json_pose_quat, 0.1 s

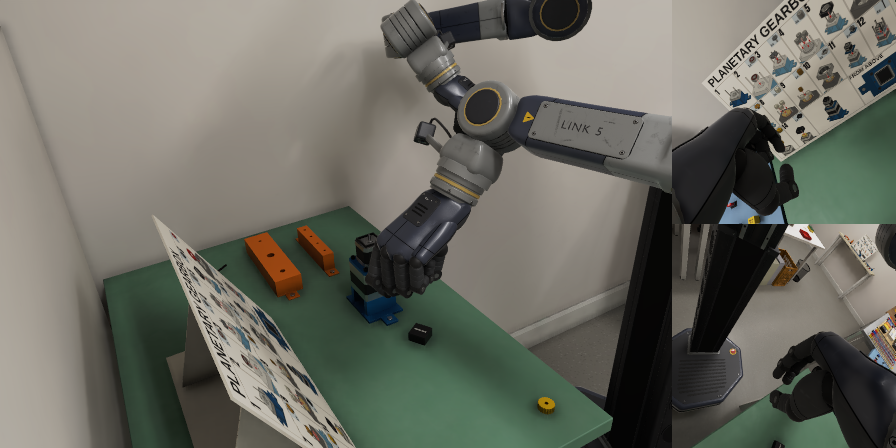R 295 -20 263, -1 0 -100, -81 59 0, 14, tips 15 32 124, 23 61 126, 6 61 125, -10 40 66, -22 39 60. L 478 246 203, 0 0 -100, -94 -34 0, 7, tips 17 -31 107, 18 -63 108, 7 -44 74, -10 -41 66, -21 -40 59. Base. Camera 594 791 607, -5 -88 -47, -99 11 -9
{"right": {"position": [0.295, -0.020, 0.263], "rotation": [0.003, 0.456, -0.890, 0.000], "gripper": 0.014, "thumb": [0.015, 0.032, 0.124], "index": [0.023, 0.061, 0.126], "middle": [0.006, 0.061, 0.125], "ring": [-0.010, 0.040, 0.066], "little": [-0.022, 0.039, 0.060]}, "left": {"position": [0.478, 0.246, 0.203], "rotation": [0.000, -0.820, 0.573, 0.001], "gripper": 0.007, "thumb": [0.017, -0.031, 0.107], "index": [0.018, -0.063, 0.108], "middle": [0.007, -0.044, 0.074], "ring": [-0.010, -0.041, 0.066], "little": [-0.021, -0.040, 0.059]}, "base": [0.000, 0.000, 0.000]}

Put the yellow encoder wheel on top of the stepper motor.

{"right": {"position": [0.300, -0.029, 0.264], "rotation": [0.003, 0.444, -0.896, -0.001], "thumb": [0.015, 0.033, 0.124], "little": [-0.021, 0.039, 0.059]}, "left": {"position": [0.477, 0.246, 0.203], "index": [0.019, -0.063, 0.108], "middle": [0.006, -0.044, 0.074], "ring": [-0.010, -0.041, 0.065]}, "base": [-0.006, 0.002, 0.024]}
